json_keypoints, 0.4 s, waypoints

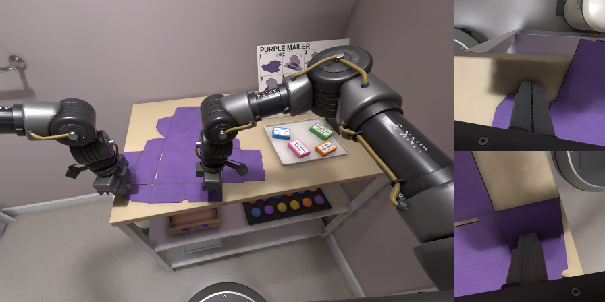R 455 29 860, 0 13 -99, -100 4 0, 0. L 465 307 852, -1 2 -100, 100 -4 -1, 0. Base. Head -4 49. Camera 125 -3 1409, 66 -4 -75, -7 -100 0
{"right": {"points": [454.8, 13.8, 979.4, 465.3, 28.6, 860.4, 445.3, 29.5, 860.4]}, "left": {"points": [466.0, 304.4, 972.2, 475.3, 306.4, 852.1, 455.3, 307.3, 852.3]}, "base": [0.0, 0.0, 0.000], "head": [-0.065, 0.849]}

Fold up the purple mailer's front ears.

{"right": {"points": [455.9, 14.1, 973.2, 466.0, 29.5, 854.2, 446.0, 30.4, 854.3]}, "left": {"points": [498.7, 299.0, 969.9, 481.2, 299.1, 850.6, 457.0, 300.3, 856.7]}, "base": [0.0, 0.0, -0.001]}
